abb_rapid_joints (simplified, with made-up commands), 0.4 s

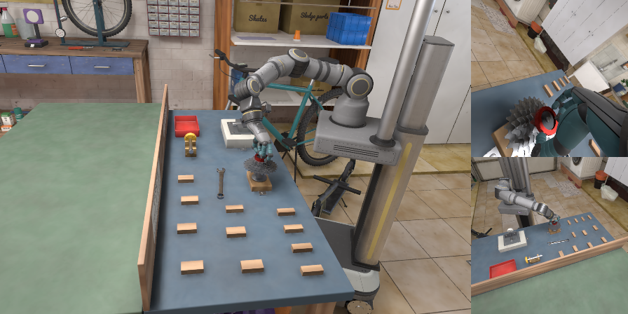R joints -12 73 73 68 -34 62 -65, 326 451 895, 0 0 -100, -64 76 0, 30, tips 13 10 91, 13 69 92, 5 37 62. Torso joints 531. Base. Camera 181 1317 1377, 22 -85 -48, -96 -28 6
MoveAbsJ [-12.1,73.5,73.2,68.1,-34.5,62.1,-65.0], v10, fine, tool0;
g_MoveTo 30.4;
Set_thumb [12.8,9.8,91.0];
Set_index [13.1,68.8,91.6];
Set_middle [5.1,36.9,62.3];
Set_torso [531.0];
Set_base [0.0,0.0,0.0];

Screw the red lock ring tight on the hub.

MoveAbsJ [-12.1,73.5,73.0,68.3,-34.5,61.9,-65.0], v10, fine, tool0;
g_MoveTo 21.6;
Set_thumb [13.8,17.7,91.0];
Set_index [14.1,60.7,91.6];
Set_middle [5.1,36.9,61.7];
Set_base [0.0,0.1,0.0];
